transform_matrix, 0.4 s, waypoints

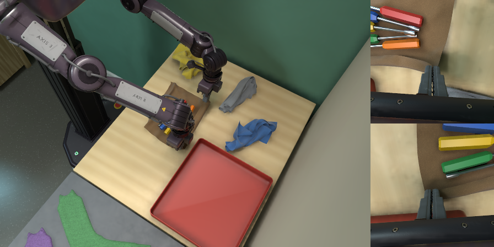R 521 -58 828, 0 1 -100, 0 100 1, 2. L 505 160 855, 0 -14 -99, 0 99 -14, 2. Base. Camera 799 -510 1957, -24 42 -88, 85 53 2
right matrix: -1.000 0.003 0.000 0.521 0.003 1.000 0.005 -0.058 0.000 0.005 -1.000 0.828; gripper: 0.002
left matrix: -1.000 0.002 -0.003 0.505 0.003 0.991 -0.136 0.160 0.003 -0.136 -0.991 0.855; gripper: 0.002
base: 0.000 0.000 0.000

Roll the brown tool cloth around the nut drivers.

right matrix: -1.000 0.003 0.001 0.523 0.003 1.000 0.000 -0.057 -0.001 0.000 -1.000 0.819; gripper: 0.000
left matrix: -1.000 0.004 -0.007 0.507 0.005 0.990 -0.140 0.161 0.006 -0.140 -0.990 0.845; gripper: 0.000
